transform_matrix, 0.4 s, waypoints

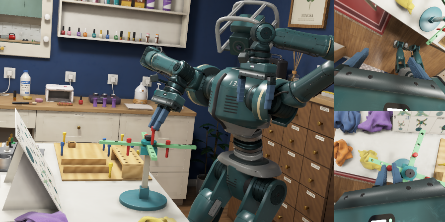R 498 115 294, 50 7 -86, 11 -99 -1, 15. L 297 349 418, 0 0 -100, 0 -100 0, 110. Base. Camera 1265 1336 603, -54 -82 -17, -84 54 10
right matrix: 0.860 0.111 0.498 0.498 0.090 -0.994 0.066 0.115 0.502 -0.012 -0.865 0.294; gripper: 0.015
left matrix: 1.000 0.000 0.001 0.297 0.000 -1.000 0.000 0.349 0.001 0.000 -1.000 0.418; gripper: 0.110
base: 0.000 0.000 0.000

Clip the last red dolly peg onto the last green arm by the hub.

right matrix: 0.860 0.110 0.498 0.501 0.089 -0.994 0.066 0.115 0.502 -0.012 -0.865 0.284; gripper: 0.000
left matrix: 1.000 0.000 0.001 0.297 0.000 -1.000 -0.001 0.349 0.001 0.001 -1.000 0.418
